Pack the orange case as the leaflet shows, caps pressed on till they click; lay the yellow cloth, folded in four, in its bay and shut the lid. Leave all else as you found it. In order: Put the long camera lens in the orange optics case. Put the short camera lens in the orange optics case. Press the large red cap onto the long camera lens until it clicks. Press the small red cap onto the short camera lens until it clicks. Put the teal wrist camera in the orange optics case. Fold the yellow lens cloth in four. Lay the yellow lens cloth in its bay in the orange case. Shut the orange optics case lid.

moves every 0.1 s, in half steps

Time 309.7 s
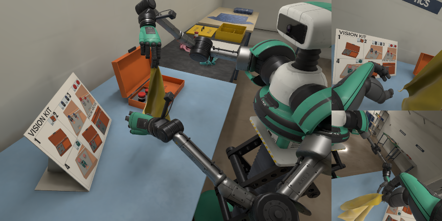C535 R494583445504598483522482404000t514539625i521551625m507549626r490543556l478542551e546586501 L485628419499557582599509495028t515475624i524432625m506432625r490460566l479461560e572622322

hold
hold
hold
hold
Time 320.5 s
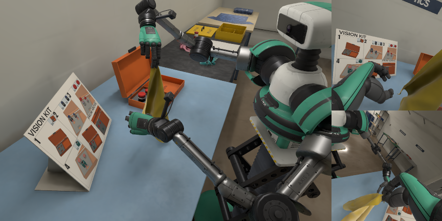C535 R494583445504598483522482404000t514539625i521551625m507549626r490543556l478542551e546586501 L485628419499557582599509495028t515475624i524432625m506432625r490460566l479461560e572622322

hold
hold
hold
hold
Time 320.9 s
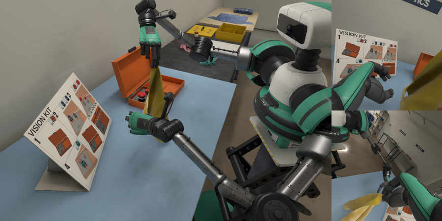C535 R494583445504598483522482404000t514539625i521551625m507549626r490543556l478542551e546586501 L485628419499557582599509495028t515475624i524432625m506432625r490460566l479461560e572622322

hold
hold
hold
hold
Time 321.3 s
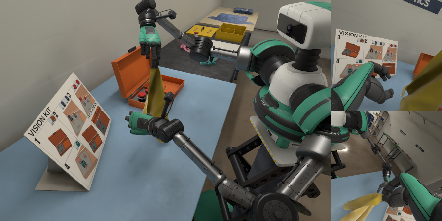C535 R494583445504598483522482404000t514539625i521551625m507549626r490543556l478542551e546586501 L485628419499557582599509495028t515475624i524432625m506432625r490460566l479461560e572622322

hold
hold
hold
hold
hold
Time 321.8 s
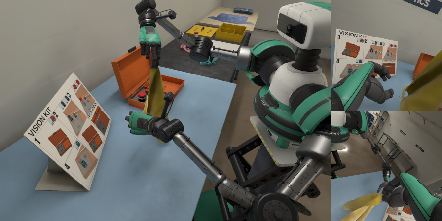C535 R494583445504598483522482404000t514539625i521551625m507549626r490543556l478542551e546586501 L485628419499557582599509495028t515475624i524432625m506432625r490460566l479461560e572622322

hold
hold
hold
hold
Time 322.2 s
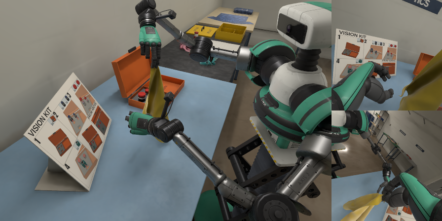C535 R494583445504598483522482404000t514539625i521551625m507549626r490543556l478542551e546586501 L485628419499557582599509495028t515475624i524432625m506432625r490460566l479461560e572622322

hold
hold
hold
hold
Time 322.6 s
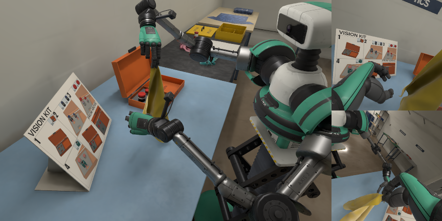C535 R494583445504598483522482404000t514539625i521551625m507549626r490543556l478542551e546586501 L485628419499557582599509495028t515475624i524432625m506432625r490460566l479461560e572622322

hold
hold
hold
hold
hold
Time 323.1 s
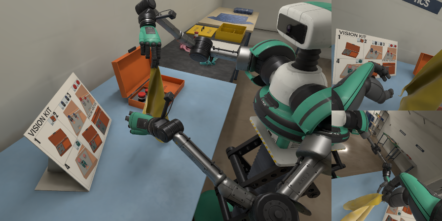C535 R494583445504598483522482404000t514539625i521551625m507549626r490543556l478542551e546586501 L485628419499557582599509495028t515475624i524432625m506432625r490460566l479461560e572622322

hold
L506506505500492500500
L511514512500482500500
L515520519500474500500
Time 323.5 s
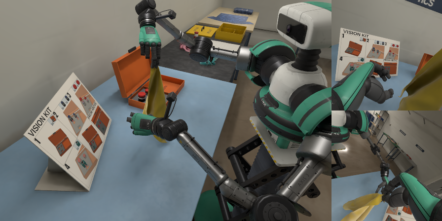C535 R494583445504598483522482404000t514539625i521551625m507549626r490543556l478542551e546586501 L486630420492557582600509504028t515475624i524432625m506432625r490460566l479461560e573624323

L517524523500468500500
L518526524500466500500e518550534
L517524526500466500500
L517526526500466500500
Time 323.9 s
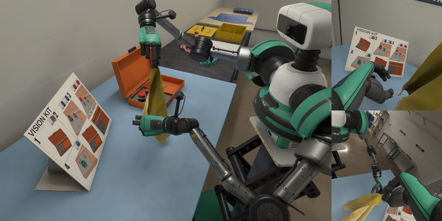C535 R494583445504598483522482404000t514539625i521551625m507549626r490543556l478542551e546586501 L489635425472557577596509528028t515475624i524432625m506432625r490460566l479461560e577634330

L516526527500466500500
L512528535500466500500
L504528544500470500500
L494524546500482500500
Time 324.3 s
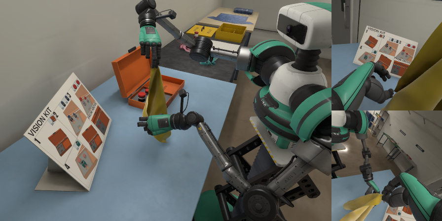C535 R494583445504598483522483404000t514539625i521551625m507549626r490543556l478542551e546586501 L490641433456557570587508548028t515475624i524432625m506432625r490460566l479461560e580644344

L484516542
L483510534
L487506523e486494522
L495504512500498500500e491494510
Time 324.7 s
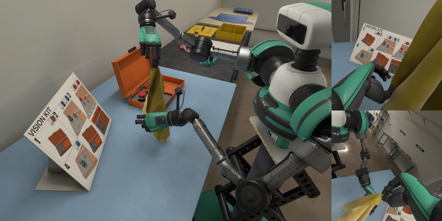C535 R494583445504598483522482404000t514539625i521551625m507549626r490543556l478542551e546586501 L486643439455557569587508549028t515475624i524432625m506432625r490460566l479461560e578644352

Le496498504
hold
hold
hold
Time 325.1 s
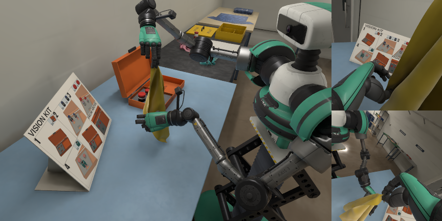C535 R494583445504598483522482404000t514539625i521551625m507549626r490543556l478542551e546586501 L486643439455557569586508550028t515475624i524432625m506432625r490460566l479461560e577644352

hold
hold
hold
hold
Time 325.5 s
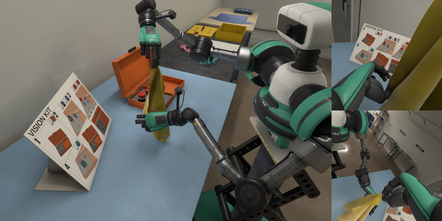C535 R494583445504598483522482404000t514539625i521551625m507549626r490543556l478542551e546586501 L486643439455557569586508550028t515475624i524432625m506432625r490460566l479461560e577644352

hold
hold
hold
hold
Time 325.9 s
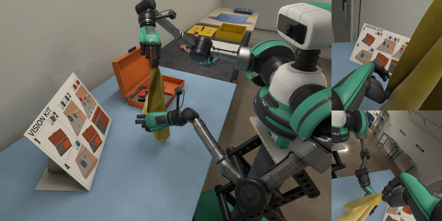C535 R494583445504598483522482404000t514539625i521551625m507549626r490543556l478542551e546586501 L486643439455557569586508550028t515475624i524432625m506432625r490460566l479461560e577644352

Ri499486494
hold
hold
hold
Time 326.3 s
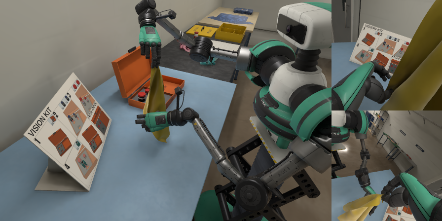C535 R494583445504598483522482404000t515539625i523550625m507549626r490543556l478542551e546586501 L486643439455557569586508550028t515475624i524432625m506432625r490460566l479461560e577644352

Ri497487494
hold
hold
hold
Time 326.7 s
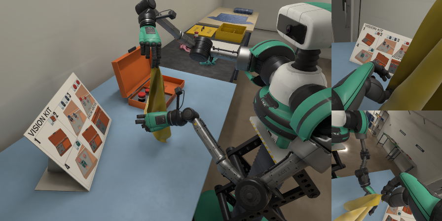C535 R494583445504598483522482404000t515539625i523550625m507549626r490543556l478542551e546586501 L486643439455557569586508550028t515475624i524432625m506432625r490460566l479461560e577644352

hold
hold
hold
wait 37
Lt500495500i500504500m500505500
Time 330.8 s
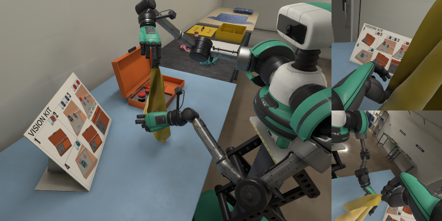C535 R494583445504598483522482404000t515539625i523550625m507549626r490543556l478542551e546586501 L486643439455557569586508550028t515475624i524432625m506432625r490460566l479461560e577644352

hold
Li500504500
Lt500496500i500504500m500505500
Lt500497500i500504500m500505500
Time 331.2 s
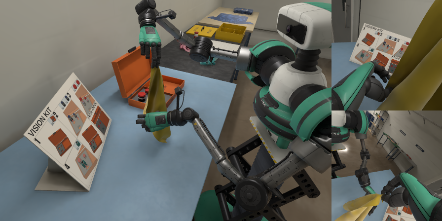C535 R494583445504598483522482404000t515539625i523550625m507549626r490543556l478542551e546586501 L486643439455557569586508550018t515470624i524437625m506437625r490460566l479461560e577644352

Lt500497500i500504500m500505500
Lt500496500i500504500m500505500
Lt500496500i500504500m500505500
Lt500496500i500505500m500505500
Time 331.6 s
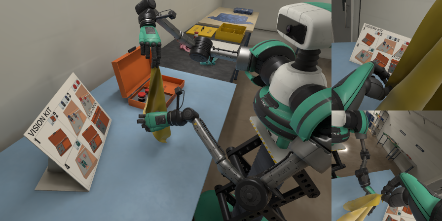C535 R494583445504598483522482404000t515539625i523550625m507549626r490543556l478542551e546586501 L486643439455557569586508550008t515466624i524442625m506444625r490460566l479461560e577644352

Lt500496500i500505500m500505500
Lt500496500i499505500m500505500
Lt500496500i499505500m500505500
Lt500496500i500505500m500505500
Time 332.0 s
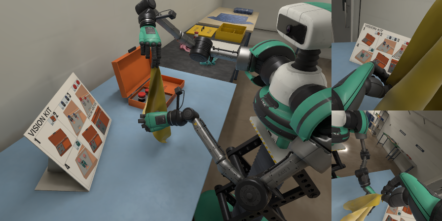C535 R494583445504598483522482404000t515539625i523550625m507549626r490543556l478542551e546586501 L486643439455557569586508550000t515462624i524446625m507448626r490460566l479461560e577644352

Lt500494499i500506499m500505499
Lt500493500
Lt501489497i498505498m499506497r500500499
Lt502478492i496510496m498512494r500500497l500500498
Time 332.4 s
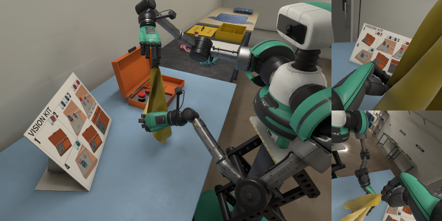C535 R494583445504598483522482404000t515539625i523550625m507549626r490543556l478542551e546586501 L486643439455557569586508550000t515463626i525449626m507449627r490460566l479461560e577644352

Lt503468485i495515493m497517490
Lt503467484i495516493r500500497l501500497
Lr500500497
Lr500500497l501499498
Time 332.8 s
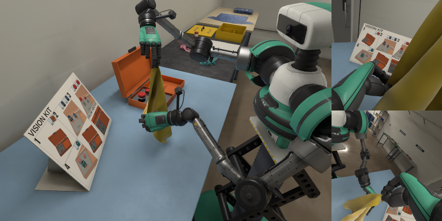C535 R494583445504598483522482404000t515539625i523550625m507549626r490543556l478542551e546586501 L486643439455557569586508550000t516461625i525449626m507453625r490460563l479461557e577644352

Lt503468485r500500497l500500498
Lr500500497l500500498
Ll500500498
Lr500499497l500499498
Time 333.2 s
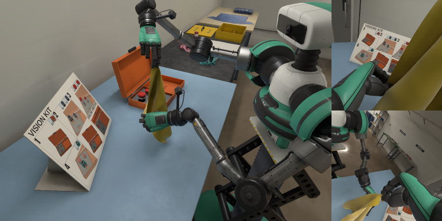C535 R494583445504598483522482404000t515539625i523550625m507549626r490543556l478542551e546586501 L486643439455557569586508550000t517460625i527449626m506455624r490460558l479460553e577644352

Ll500499498
Ll500499498
Lr500499499
Lr500499499l500499499
Ll500499499
Lr499499499
Lr499499499
hold
Lr500499499
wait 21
R493504499499502504500 L493484483490504499500
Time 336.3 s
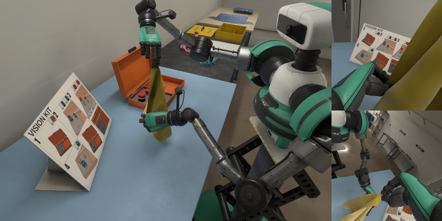C535 R494583445504598483522482404000t515539625i523550625m507549626r490543556l478542551e546586501 L486643439455557569586508550000t517460625i527449626m506455624r490457556l478458551e577644352

R483508495500504508500 L485466465480506495500
R473512494501506511500 L479452449473508492500
R467514492498508514500 L475444438468510490500
R465516491498508517500 L474438434465512491500
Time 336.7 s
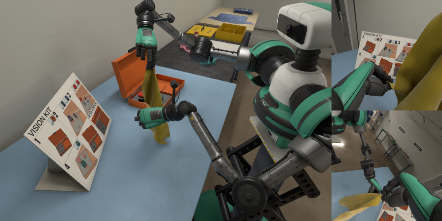C535 R488586444496598483519484403000t516539625i523550625m507549626r490543556l478542551e546587501 L482635429461571559589513543000t517460625i527449626m506455624r490457556l478458551e570636346

R467516492499508516500 L474436434464512492500e456434466
R467516492499508516500 L474438434464512492500e459432468
R466516493498508517500 L472440435464510492500
R466516493498508517500 L474440436465510491500
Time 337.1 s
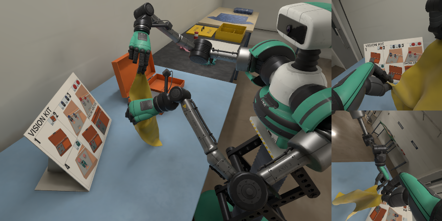C535 R480589442483597483515485402000t516539625i523550625m507549626r490543556l478542551e546588501 L477622414470586541593517531000t517460625i527449626m506456624r490457556l478458551e562623340

R466514493499510516500 L474438436464512489500
R465516491499510516500 L475440435463512491500
R465516491498508517500 L475440435464510492500
R467516492498508517500e502508504 L474440436464510492500
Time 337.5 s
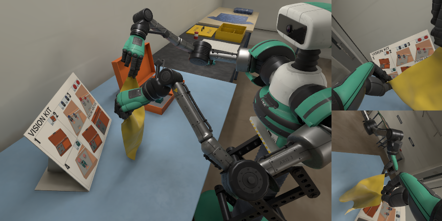C535 R472593441471594484510486401000t516539625i523550625m507549626r490543556l478542551e546590500 L472610399479596519597517518000t517460625i527449626m506456623r490457556l478458551e556609338

R467514492498508514500e503506503 L475442438465510491500
R470514495498506514500 L479450446470510492500
R476512494499506513500 L482458454476508494500
R483508495499504510500 L487468467481506497500
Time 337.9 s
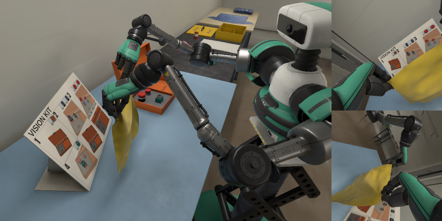C535 R465596439461591485506486401000t516539625i523550625m507549626r490543556l478542551e546592500 L467600386486599498599514508000t517460625i527449626m506457623r490457556l478458551e553597338

R487506496499504507500 L492478476486504498500
L495490488
L498494496497500500500
hold
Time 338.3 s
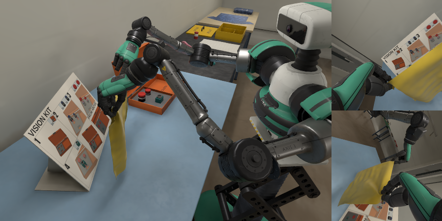C535 R463597439458590485505486401000t516539625i523550625m507549626r490543556l478542551e546593500 L466597383487599492599514505000t517460625i527449626m506457623r490457556l478458551e552594338

hold
hold
hold
hold
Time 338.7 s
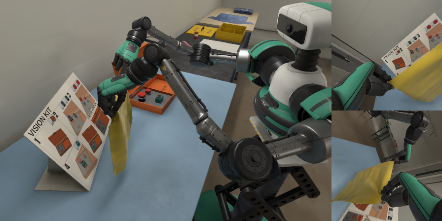C535 R464597439458590485505486401000t516539625i523550625m507549626r490543556l478542551e546593500 L466597383487599492599514505000t517460625i527449626m506457623r490457556l478458551e552594338

hold
hold
hold
hold
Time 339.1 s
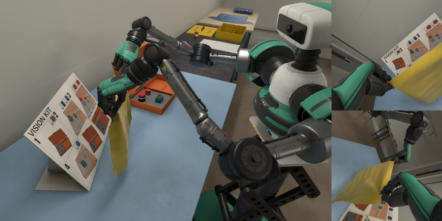C535 R464597439458590485505486401000t516539625i523550625m507549626r490543556l478542551e546593500 L466597383487599492599514505000t517460625i527449626m506457623r490457556l478458551e552594338

hold
hold
hold
hold
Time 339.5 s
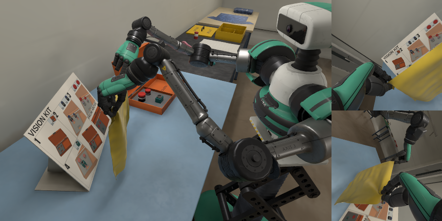C535 R464597439458590485505486401000t516539625i523550625m507549626r490543556l478542551e546593500 L466597383487599492599514505000t517460625i527449626m506457623r490457556l478458551e552594338

hold
hold
hold
hold
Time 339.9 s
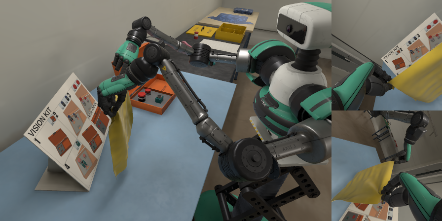C535 R464597439458590485505486401000t516539625i523550625m507549626r490543556l478542551e546593500 L466597383487599492599514505000t517460625i527449626m506457623r490457556l478458551e552594338

hold
hold
hold
hold
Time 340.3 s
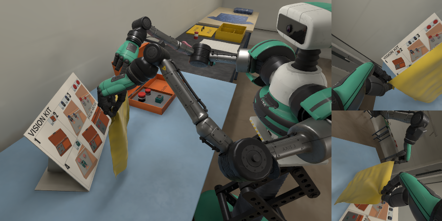C535 R464597439458590485505486401000t516539625i523550625m507549626r490543556l478542551e546593500 L466597383487599492599514505000t517460625i527449626m506457623r490457556l478458551e552594338

hold
hold
hold
hold
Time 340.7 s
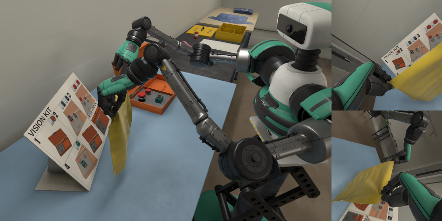C535 R464597439458590485505486401000t516539625i523550625m507549626r490543556l478542551e546593500 L466597383487599492599514505000t517460625i527449626m506457623r490457556l478458551e552594338

hold
R506520503501498496500 L507522498500502497500
R513544504501498490500 L515546498501502493500
R529562504501498484500 L530562497501500487500
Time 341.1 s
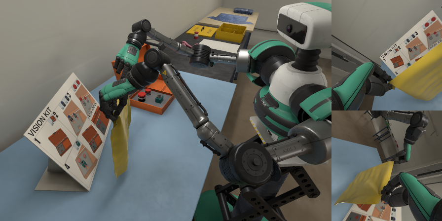C535 R465601439461591485505486401000t516539625i523550625m507549626r490543556l478542551e547595501 L468601383489599492599511504000t517460625i527449626m506457623r490457556l478458551e553597337

R544566505502496480500 L544566499501500484500e516530476
R558564507502496477500 L560566502501500484500e520532472
R565560505502498477500 L567560503501500484500
R568556505502498477500 L570558503501500484500
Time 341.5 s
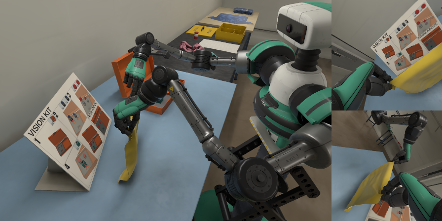C535 R477615440476596486505486401000t516539625i523550625m507549626r490543556l478542551e551603507 L479615383500600493600501505000t517460625i527449626m506457623r490457556l478458551e557604331

R568558505500496479500 L570558503502500486500
R568558505500496479500e532530534 L568558502502500486500
R568558505500498479500e532524534 L568558502499500486500
R567558503502498480500 L570560503499500486500
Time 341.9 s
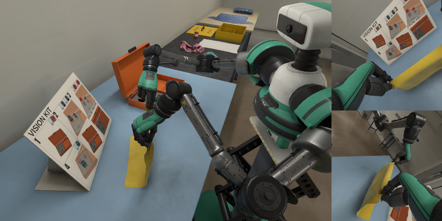C535 R492628441491599486505486401000t516539625i523550625m507549626r490543556l478542551e558609514 L495628384509599493600491505000t517460625i527449626m506457623r490457556l478458551e563612326

R567560503502496480500 L570560503501500487500
R567560503500496482500 L567560503501500487500
R564558503500498482500 L564558503501500487500
R553546504501498484500 L554548503501500490500
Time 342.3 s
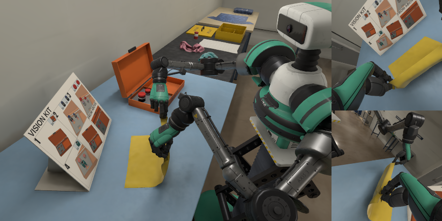C535 R506641442504599486505486401000t516539625i523550625m507549626r490543556l478542551e565615519 L509641385518598494598483505000t517460625i527449626m506457623r490457556l478458551e570619322

R538534502501498487500 L538534502501500493500e519508485
R520518502 L520516499
L506504500
hold
